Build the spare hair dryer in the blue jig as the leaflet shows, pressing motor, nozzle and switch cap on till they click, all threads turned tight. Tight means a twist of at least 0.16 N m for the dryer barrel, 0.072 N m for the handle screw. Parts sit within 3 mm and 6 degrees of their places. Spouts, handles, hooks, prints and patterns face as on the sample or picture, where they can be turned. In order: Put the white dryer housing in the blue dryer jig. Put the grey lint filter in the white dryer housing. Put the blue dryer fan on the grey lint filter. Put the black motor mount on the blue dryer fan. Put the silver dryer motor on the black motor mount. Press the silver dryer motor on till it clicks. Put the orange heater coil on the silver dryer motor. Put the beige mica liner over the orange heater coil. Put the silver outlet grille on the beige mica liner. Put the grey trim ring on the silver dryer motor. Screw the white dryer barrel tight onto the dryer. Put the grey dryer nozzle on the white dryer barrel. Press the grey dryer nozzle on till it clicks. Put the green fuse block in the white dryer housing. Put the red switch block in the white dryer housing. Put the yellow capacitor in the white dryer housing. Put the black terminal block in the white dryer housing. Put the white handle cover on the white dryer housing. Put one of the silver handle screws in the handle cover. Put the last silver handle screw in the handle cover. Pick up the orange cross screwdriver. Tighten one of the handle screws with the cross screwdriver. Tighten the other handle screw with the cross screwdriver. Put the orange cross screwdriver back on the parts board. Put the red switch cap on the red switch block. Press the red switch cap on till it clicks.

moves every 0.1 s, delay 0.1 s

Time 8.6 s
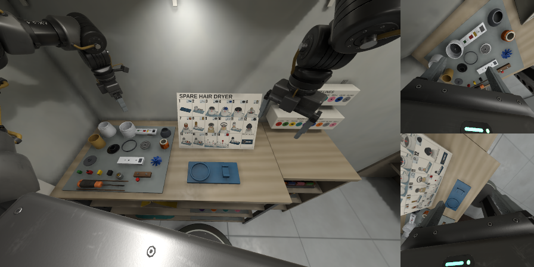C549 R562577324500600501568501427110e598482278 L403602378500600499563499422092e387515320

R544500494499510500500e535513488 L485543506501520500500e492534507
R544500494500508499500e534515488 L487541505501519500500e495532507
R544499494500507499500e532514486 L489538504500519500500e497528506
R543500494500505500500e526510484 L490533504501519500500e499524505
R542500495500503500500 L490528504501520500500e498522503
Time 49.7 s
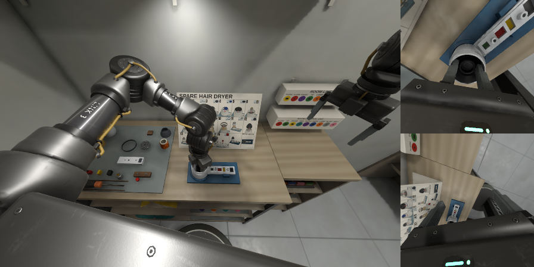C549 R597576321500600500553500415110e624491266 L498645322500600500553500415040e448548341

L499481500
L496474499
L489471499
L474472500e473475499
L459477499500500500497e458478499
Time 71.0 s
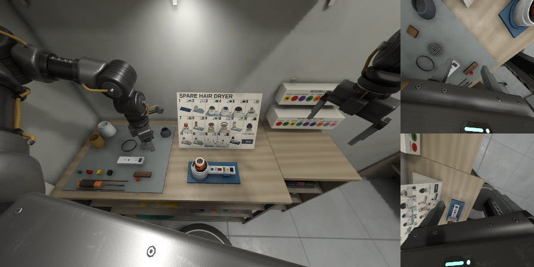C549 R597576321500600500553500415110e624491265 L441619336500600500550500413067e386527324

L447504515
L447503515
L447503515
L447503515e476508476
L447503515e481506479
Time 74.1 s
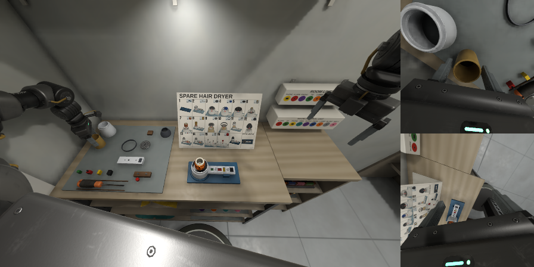C549 R597576321500600500553500415110e624491266 L356646360500600500550500413067e362550305

hold
L500500500500500500484
hold
hold
hold
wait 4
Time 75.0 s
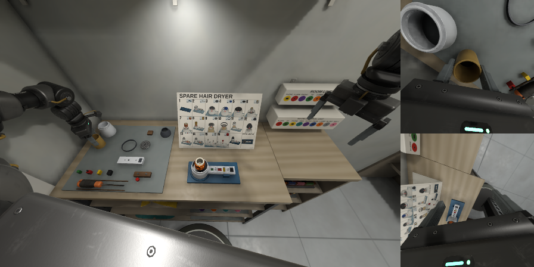C549 R597576321500600500553500415110e624491265 L356646360500600500550500413055e362550305

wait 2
L501492499
L505483498
L516475496
L530471493
L542473489
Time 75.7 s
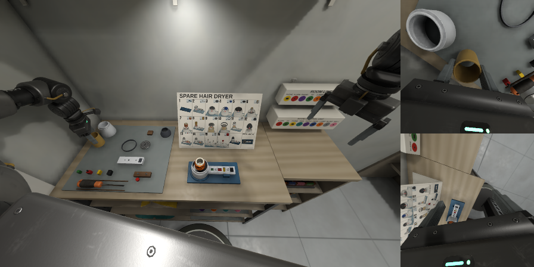C549 R597576321500600500553500415110e625491265 L359640359500600500550500413055e360548303

L549479487
L553485487e501493501
L555489487e505491506
L556492486
L556493485e513491515
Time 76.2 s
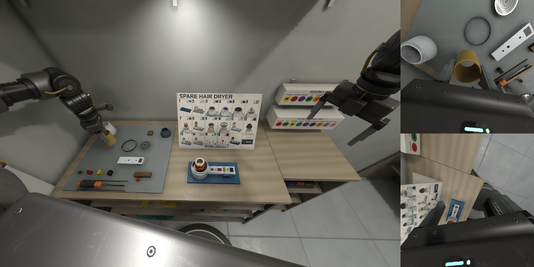C549 R597576321500600500553500415110e624491266 L383630354499600501550501413055e360543301

L557492485e517487519
L557492484e518488520
L555492484e520489521
L556492484e527486525
L555491484e532480526
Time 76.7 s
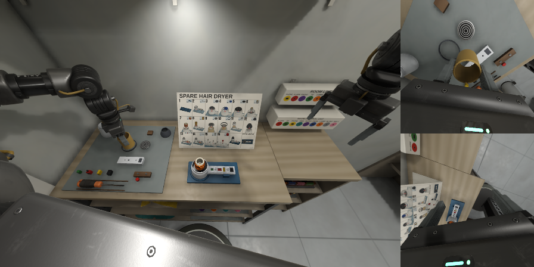C549 R597576321500600500553500415110e624491266 L412626346499600501550501413055e368538311

L555490484e535481526
L555490483e536484525
L554490483
L554489484
L554489484
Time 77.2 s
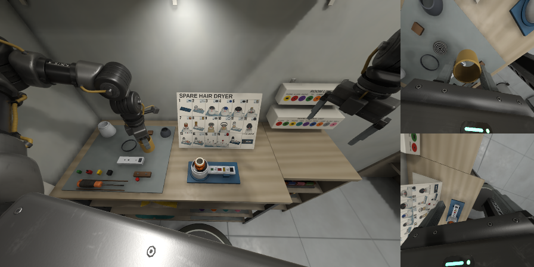C549 R597576321500600500553500415110e624491265 L440621338500600500550501414055e386529324

L554490484
L554491483e552488517
L554491483e553488514
L554491483e556489510
L553494483e556493507
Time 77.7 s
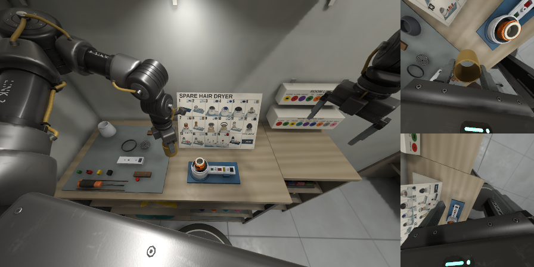C549 R597576321500600500553500415110e624491265 L469616330500600500550500414055e413523335

L554496484e555495505
L549501485e551500503
L542506487e545505501
L525511492e528509501
L511512497e513510502
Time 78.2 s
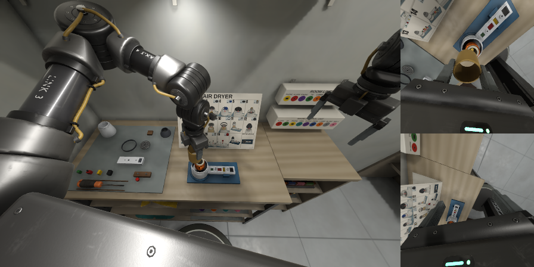C549 R597576321500600500553500415110e624491266 L495615323499600500550500413055e441522338

L501508500e503506502
L499503500
hold
hold
hold
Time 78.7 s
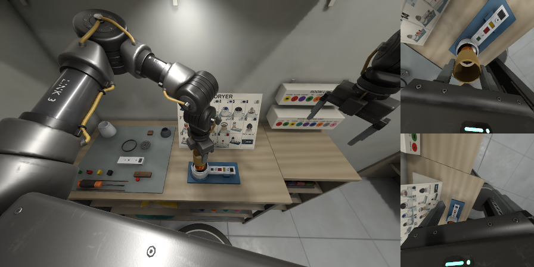C549 R597576321500600500553500415110e625491265 L498619322500600500550500413055e445524338

hold
L499500500
hold
hold
hold
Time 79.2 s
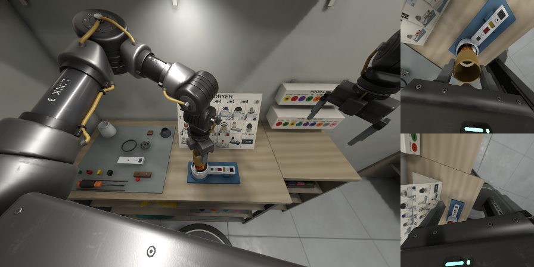C549 R597576321500600500553500415110e624491266 L498619322500600500550500413055e445524338

L499504500
L499510500
L499516500
L500521500
L500523500
L500523500
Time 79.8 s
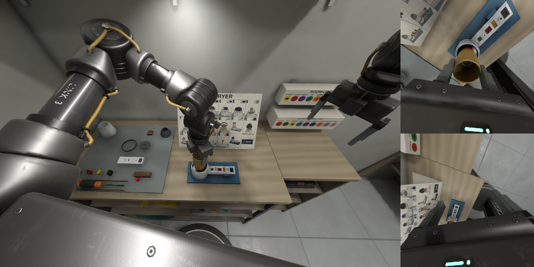C549 R597576321500600500553500415110e624491266 L498625322500600500550500413055e446529339

L500519500
L500515500
L499510500
L499506500
L500504500
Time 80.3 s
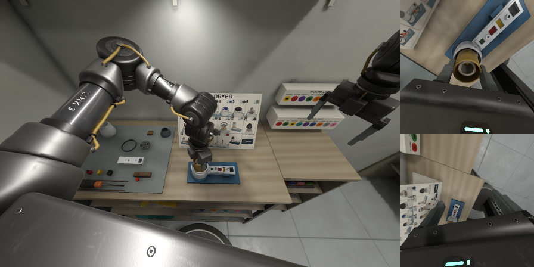C549 R597576321500600500553500415110e624491265 L498634322500600500550500413055e447537341

hold
L500501500
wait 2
L500500499500500500510
L500500499500500500507
hold
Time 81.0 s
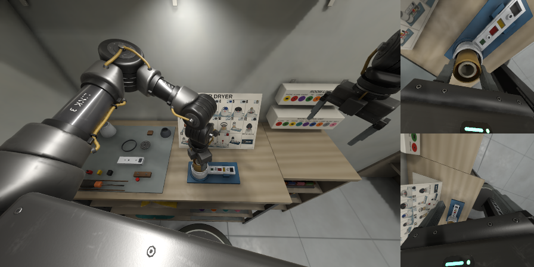C549 R597576321500600500553500415110e624491266 L498635322500600500550500413055e447538341

hold
L500496500
L500488500
L499480501e495481498
L498474501e495476496
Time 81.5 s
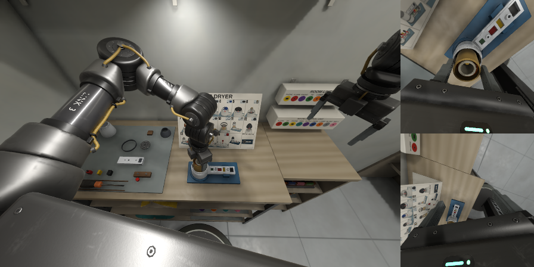C549 R597576321500600500553500415110e624491265 L498633322500600500550500413062e447537340

L490472505
L478475511
L465482518500500500505
L456492522
L451502524
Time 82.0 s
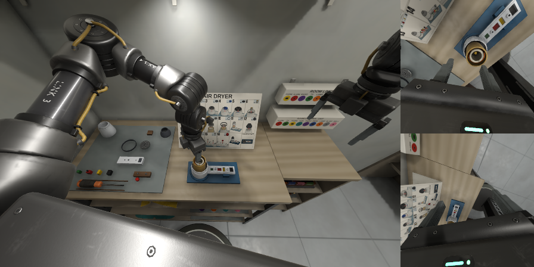C549 R597576321500600500553500415110e624491266 L489621326500600500550500413062e435526339

L451510525e450506495
L452515524
L452517524
L453517523
L453518524
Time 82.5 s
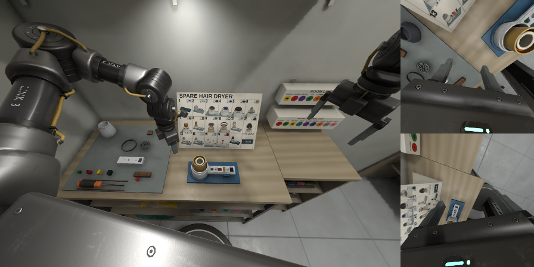C549 R597576321500600500553500415110e624491265 L464625338500600500550500413067e409530336

L452518524e463511487
L453518523
L454518523
L454520523
L455522523
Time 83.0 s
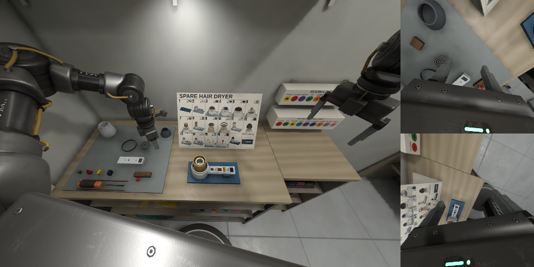C549 R597576321500600500553500415110e624491266 L439635350500600500550500413067e390537329

L459526520e485513492
L469526515
L483522509
L494515504e499513500
L499507501e499507500
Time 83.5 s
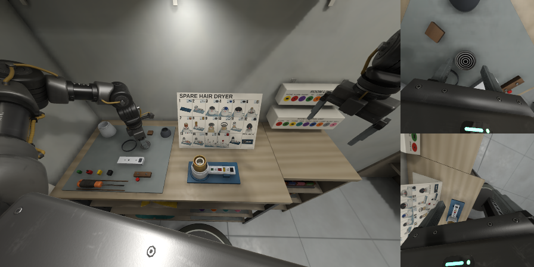C549 R597576321500600500553500415110e625491265 L421648359500600500550500413067e383545325

Le498504499
hold
hold
hold
hold
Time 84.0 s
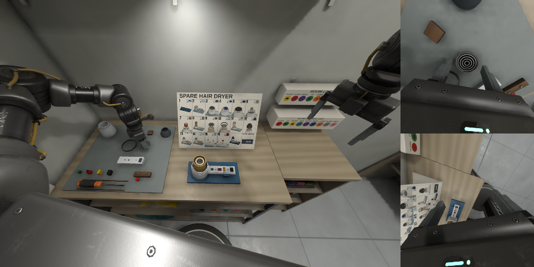C549 R597576321500600500553500415110e624491265 L421649359500600500550500413067e383547325

hold
L501499500
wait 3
L500504500
L500508500
L500511500
L500510500
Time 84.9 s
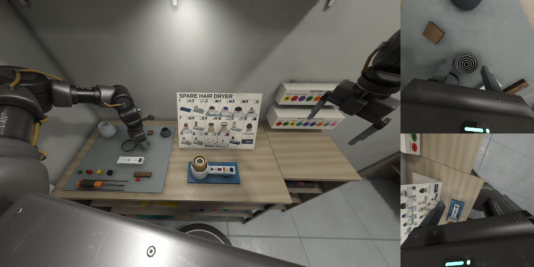C549 R597576321500600500553500415110e624491266 L421651359500600500550500413067e383548325

L500508500
L500504500
hold
hold
L500500500500500500483
L500501500
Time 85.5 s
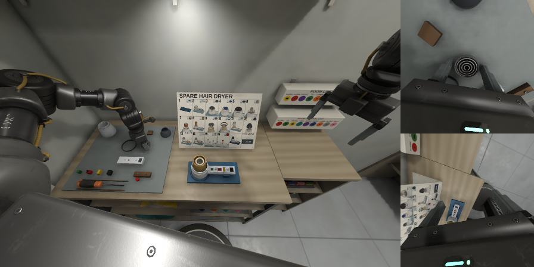C549 R597576321500600500553500415110e624491265 L421654360500600500550500413067e384550326

hold
hold
hold
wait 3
L501491499
L504482498
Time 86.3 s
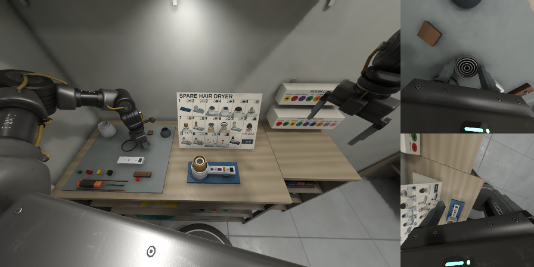C549 R597576321500600500553500415110e624491265 L421654360500600500550500413054e384550326

L515472492
L527468486
L537468481
L544472478
L546476477499501500500
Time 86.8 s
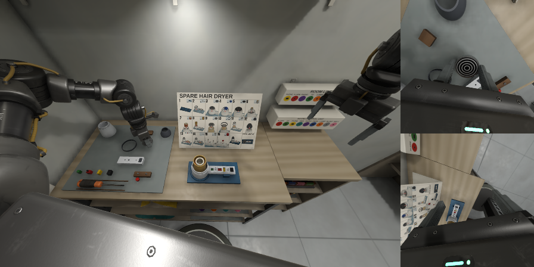C549 R597576321500600500553500415110e624491266 L431641355500600501550501413054e385543326

L547477476
L547477476e533483514
L548477476e538481514
L548477476e541481513
L548478476e545475510
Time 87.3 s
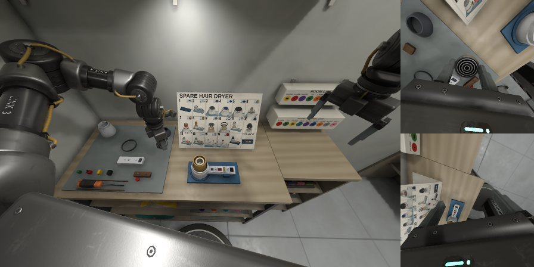C549 R597576321500600500553500415110e624491265 L456629343500600500549500413054e401535334

L548479476500501500500e548473507
L547481475e547478505
L549486475e549486504
L549492475499501499500e552493502
L546504477
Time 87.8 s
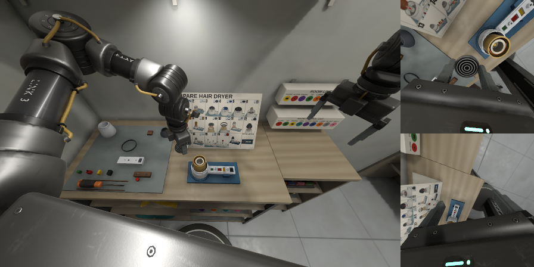C549 R597576321500600500553500415110e624491266 L481619330500600501549501413054e426524338

L540513480
L525518487
L511516494
L502510499
L499504500
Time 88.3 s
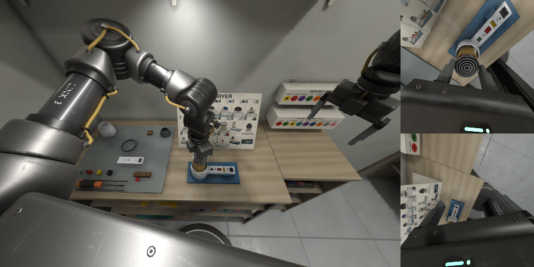C549 R597576321500600500553500415110e624491265 L498624322500600500548500412054e445529339

hold
hold
hold
hold
hold
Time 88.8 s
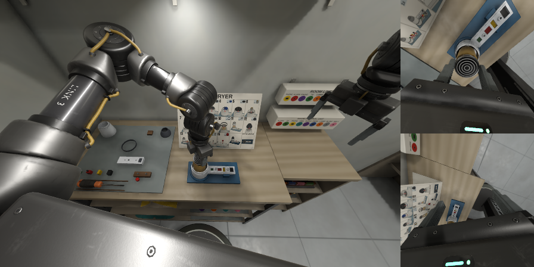C549 R597576321500600500553500415110e624491266 L498625322500600500548500412054e445530339

hold
hold
L500501500
L500503500
L500504500
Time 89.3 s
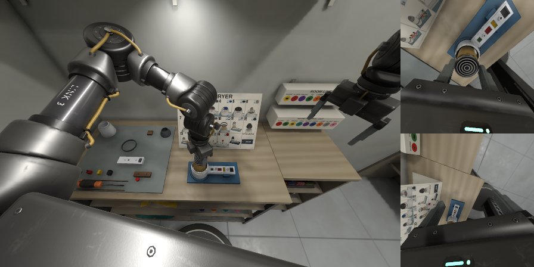C549 R597576321500600500553500415110e624491266 L498626322500600500548500412054e445530340

L500505500
L500506500
L500506500
hold
L500501499
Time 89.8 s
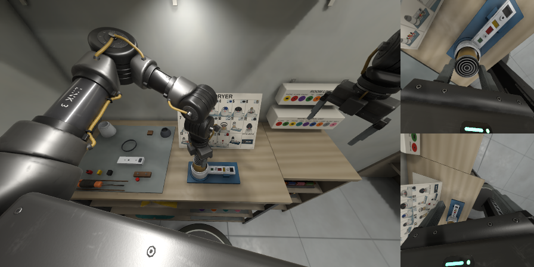C549 R597576321500600500553500415110e624491265 L498628322500600500548500412054e446532340

L500500500
hold
hold
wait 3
L500500499500500500510
L500500499500500500507
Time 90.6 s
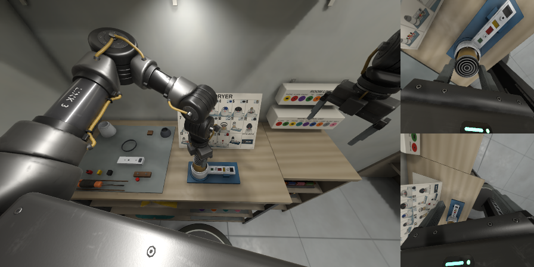C549 R597576321500600500553500415110e624491266 L498628322500600500548500412054e446532340

hold
hold
L500497500
L500490500
L496482502
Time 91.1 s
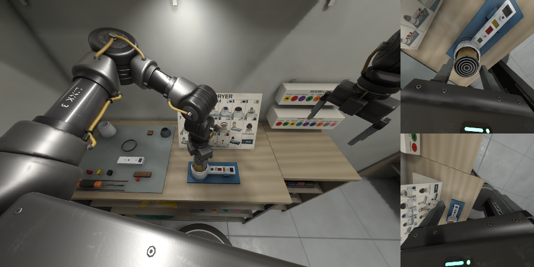C549 R597576321500600500553500415110e624491265 L498628322500600500548500412061e446532340

L487477505
L475478509
L461484515
L451492520500500501531
L448502521e447500495
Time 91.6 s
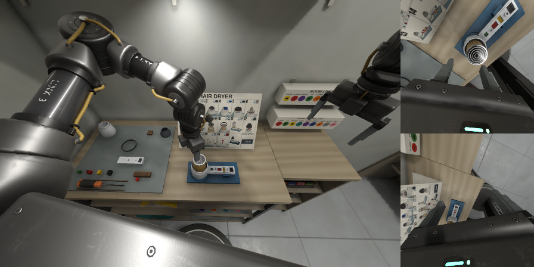C549 R597576321500600500553500415110e624491266 L488618326500600500548500412061e433525339

L448510520e448505493
L448514519
L448515519
L448515520
L449515520
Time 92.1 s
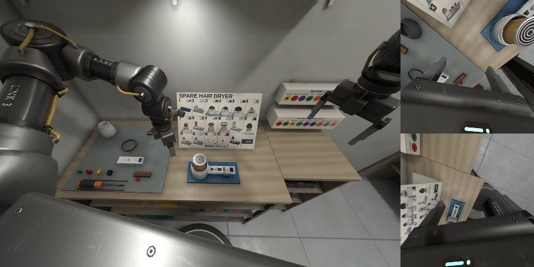C549 R597576321500600500553500415110e624491265 L461622336500600500548500412092e405529334

L448516520e456512482
L450516520e460509481
L450515520
L450515519
L450516519
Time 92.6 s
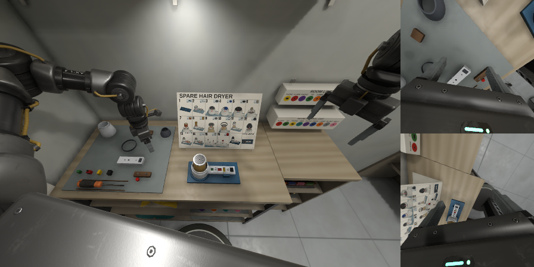C549 R597576321500600500553500415110e624491265 L434631346500600500548500412092e384535324

L450517519
L449519519e480510485
L452521518e483512487
L456524518501500500500e487520490
L465526514e493518495
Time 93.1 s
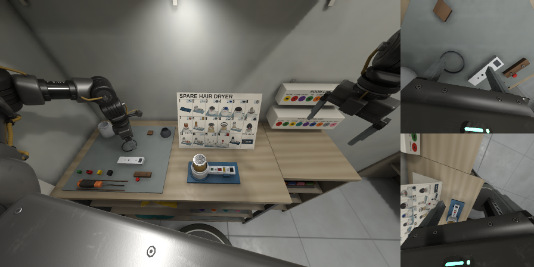C549 R597576321500600500553500415110e624491266 L408641355500600499548499412092e372542316

L478523508e498512499
L491517504e501510501
L498509501e500505501
Le500500501
L501499500
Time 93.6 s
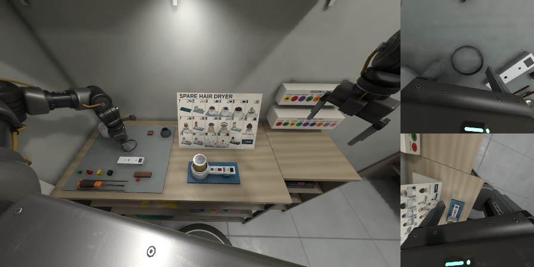C549 R597576321500600500553500415110e624491265 L397651359500600500548500412092e371549315

hold
L501502500
L501505500
L500508500
L500510499
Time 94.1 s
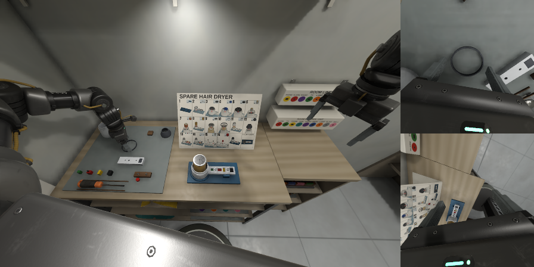C549 R597577321500600500553500415110e625491266 L397652359500600500548500412092e371550315

L500509499
L500506500
L500503501
L500501500
hold
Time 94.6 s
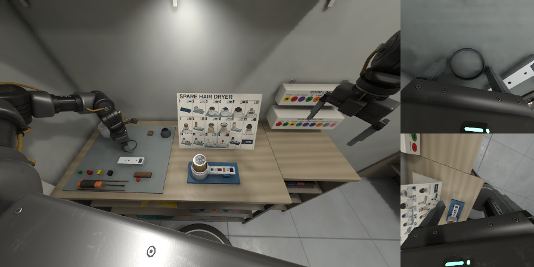C549 R597577321500600500553500415110e625491266 L397656359500600500548500412092e372552316

L500499499500500500484
L500500500
hold
hold
hold
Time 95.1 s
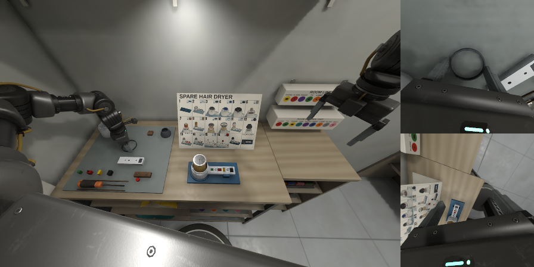C549 R597577321500600500553500415110e625491266 L397656359500600500548500412080e372552316

hold
L501493499
L504484498
L513474495
L525469489
L536469485
L543473482
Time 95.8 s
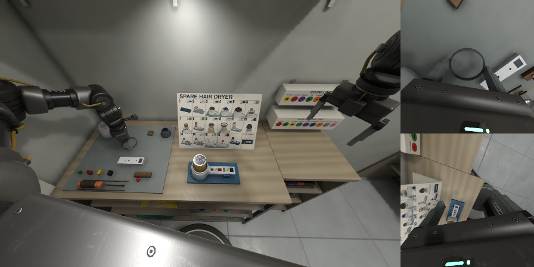C549 R597577321500600500553500415110e625491266 L403647357500600500548500412080e371548315

L547477481e515486512
L548479480e519486515
L548481480e523487517
L549482480
L549483479
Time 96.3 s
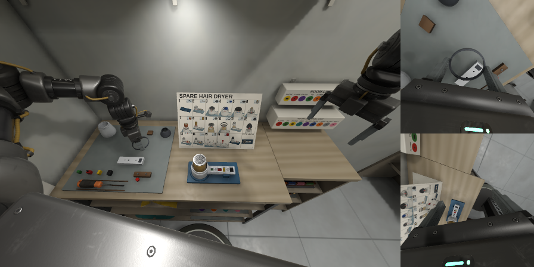C549 R597576321500600500553500415110e624491265 L427634348500600501548501412080e378540321

L549482479
L549482480e540479519
L548482481e544472517
L549482481e547475515
L549483480
